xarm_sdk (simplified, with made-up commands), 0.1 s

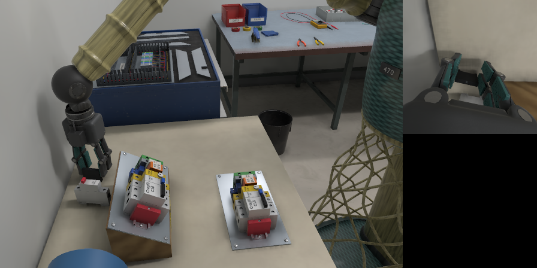R 950 -134 33, -1 1 -100, -90 44 1, 46. Base. Camera 858 577 553, -23 -80 -55, -96 29 -2
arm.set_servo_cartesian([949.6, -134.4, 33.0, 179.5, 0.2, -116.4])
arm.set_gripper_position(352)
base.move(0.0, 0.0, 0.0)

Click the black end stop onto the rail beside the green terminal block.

arm.set_servo_cartesian([948.9, -133.5, 51.8, 179.5, 0.1, -116.4])
arm.set_gripper_position(270)
base.move(0.1, 0.0, 0.0)
